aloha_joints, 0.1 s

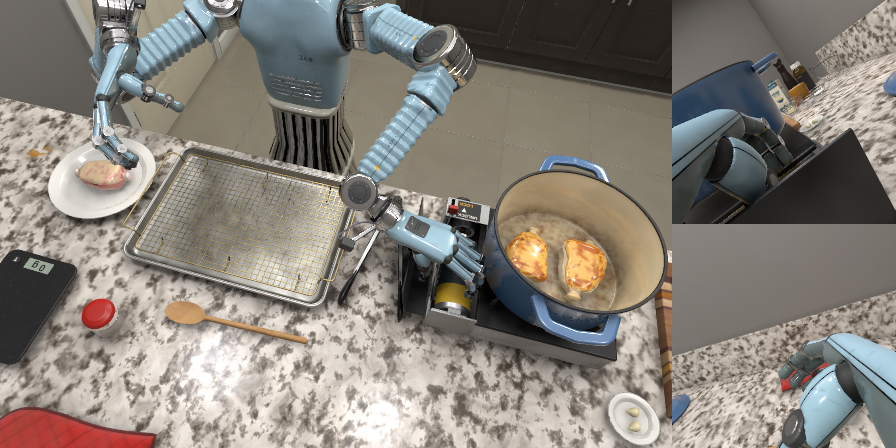R joints 67 47 -3 116 57 -87 88, 585 -78 307, 11 83 -55, 99 -14 -1, 108, tips 16 23 126, 25 155 127, 7 155 127, -11 156 122, -28 156 103. L joints 115 68 -124 88 57 -88 127, 617 478 90, 15 26 -95, -17 -94 -29, 75, tips 15 -46 128, 25 -138 128, 7 -136 127, -11 -136 123, -28 -135 106. Torso joints 326. Camera 1028 372 880, -51 -14 -85, -27 96 1
[2.004, 1.182, -2.172, 1.531, 0.988, -1.544, 2.225, 0.69, 0.015, -0.046, 0.128, 0.025, -0.138, 0.128, 0.007, -0.136, 0.127, -0.011, -0.136, 0.123, -0.028, -0.135, 0.106, 1.171, 0.821, -0.054, 2.019, 1.001, -1.526, 1.530, 1.00, 0.016, 0.023, 0.126, 0.025, 0.155, 0.127, 0.007, 0.155, 0.127, -0.011, 0.156, 0.122, -0.028, 0.156, 0.103, 0.326]

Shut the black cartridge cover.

[2.028, 1.193, -2.163, 1.533, 0.994, -1.559, 2.199, 0.70, 0.015, -0.043, 0.128, 0.025, -0.136, 0.128, 0.007, -0.135, 0.127, -0.011, -0.136, 0.123, -0.028, -0.139, 0.106, 1.171, 0.821, -0.055, 2.019, 1.001, -1.526, 1.530, 1.00, 0.016, 0.023, 0.126, 0.025, 0.155, 0.127, 0.007, 0.155, 0.127, -0.011, 0.156, 0.122, -0.028, 0.156, 0.103, 0.326]
